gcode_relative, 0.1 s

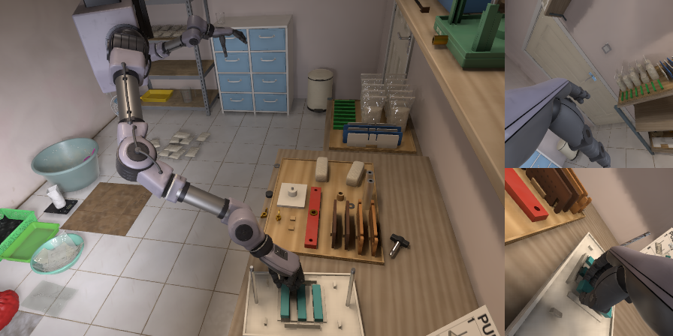R 303 -768 59, -10 -21 -97, 93 -37 -2, 17, tips 15 31 124, 22 63 125, 5 63 125, -12 43 56, -28 40 51. L 499 380 347, 43 0 -90, -90 0 -43, 96, tips 15 12 123, 26 -105 124, 5 -106 125, -16 -106 122, -40 -102 103. Base. Camera 123 -1271 872, 19 77 -61, 95 -30 -8

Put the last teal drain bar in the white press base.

T1 G91 G1 X-0.4 Y-0.4 Z-3.1 A-1.5 B0.2 C0.0 S2.0
